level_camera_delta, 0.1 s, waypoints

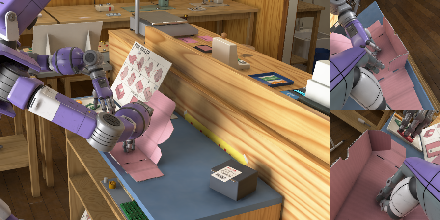R -124 854 1703, -3 100 -1, -37 0 93, 0, tips 12 40 121, 22 46 124, 3 48 124, -12 51 122. L -242 768 1871, -2 99 11, -52 -10 85, 96, tips 15 12 123, 21 -106 124, 4 -107 126, -12 -107 122. Base. Camera 1670, 1 37 93, 100 -3 0

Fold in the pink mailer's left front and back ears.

R499509497499500500502t501499500i501505502m500503501r500500500 L531524568490486499500t500500500i500501500m500500500r499500500 B500500500
